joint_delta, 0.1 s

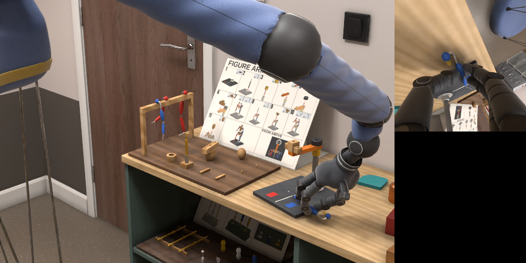R joints 30 68 -57 73 -55 20 -43, 630 -620 39, 14 51 -85, -66 69 31, 11, tips 0 -13 176, 15 14 181, -15 27 178. Torso joints 920. Base. Camera -770 -1289 825, 75 56 -35, 60 -80 -1

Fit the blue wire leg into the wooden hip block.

R571459454421396529415489t500505498i500492497m500500500 B500500500
